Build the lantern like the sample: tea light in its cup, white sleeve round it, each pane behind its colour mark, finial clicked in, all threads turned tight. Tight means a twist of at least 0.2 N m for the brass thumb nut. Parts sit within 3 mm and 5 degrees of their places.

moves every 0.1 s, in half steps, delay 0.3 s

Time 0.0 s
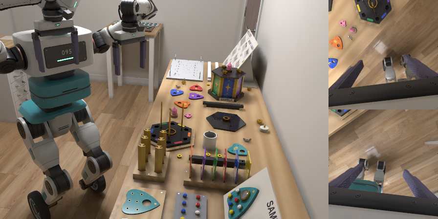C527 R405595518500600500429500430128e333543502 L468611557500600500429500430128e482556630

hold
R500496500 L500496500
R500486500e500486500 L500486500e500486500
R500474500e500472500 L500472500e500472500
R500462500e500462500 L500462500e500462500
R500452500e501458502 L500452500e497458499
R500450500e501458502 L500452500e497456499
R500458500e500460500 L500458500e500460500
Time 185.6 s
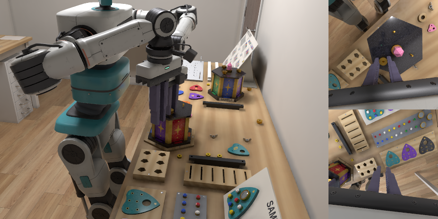C527 R500600429500600500438500422016e434556401 L512633505500600501578500562024e527556577

L501500502500612500500
L501500502499610502500
L501500502499610502500
L501500502500612500500
L501500502500612500500
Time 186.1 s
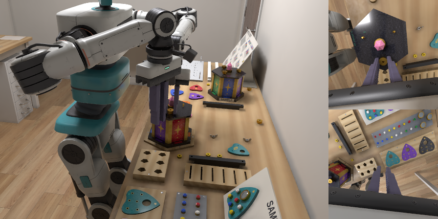C527 R500600429500600500438500422016e434556401 L512633505500600500593500463024e528558578

L502500501500612500500
L502500501500612500500
L502500501500612500500
L502500501500610500500
L502500501500610500500
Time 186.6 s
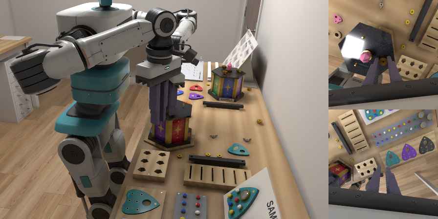C527 R500600429500600500438500422016e434556401 L511633505500600500515500401024e528560578

L502500501500612500500
L502500501500612500500
L502500501500604500510
L502500501500564500500
L500500500500512500500
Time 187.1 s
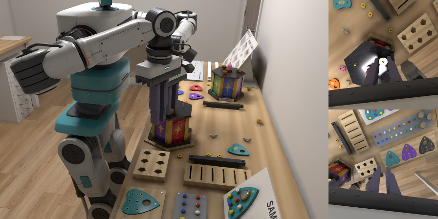C527 R500600429500600500438500422016e434556401 L512633505500600500422500437024e528561578

L500500500499454502500e499492498
L498500499499410502500
L500500500500392500500
L500500500500388500500
L500500500500388500500
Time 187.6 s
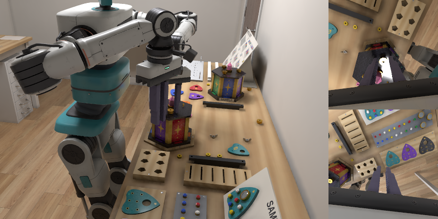C527 R500601429500600500438500422016e434557401 L512633505500600500414500449034e528560578

L498500499500388500500
L498500499500390500500
L500500500500390500500
L502500501500388500500
L500500500500388500500
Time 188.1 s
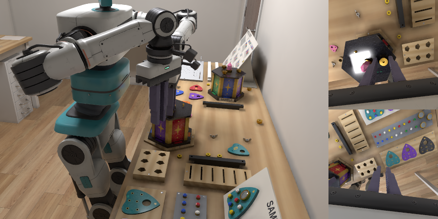C527 R500600429500600500438500422016e434556401 L512633505500600500501500400034e528559578

L500500500500388500500
L500500500500388500500
L500500500500388500500
L500500500500388500500
L500500500500388500500
